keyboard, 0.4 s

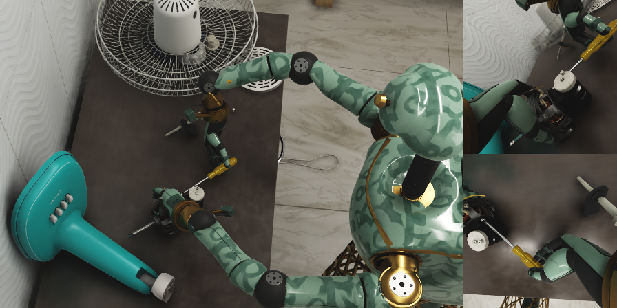R 30 1568 883, 43 38 -82, -28 92 28, 10, tips 12 26 105, 18 49 106, 3 50 105. L -88 1567 762, -12 99 12, 61 17 -78, 71, tips 3 1 103, 19 -84 106, 4 -81 105. Camera 1615, 3 86 50, 100 -3 0

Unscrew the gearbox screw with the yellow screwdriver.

R> a1 s1 i3 j3 x10 thumb 1 0 0 L> x15
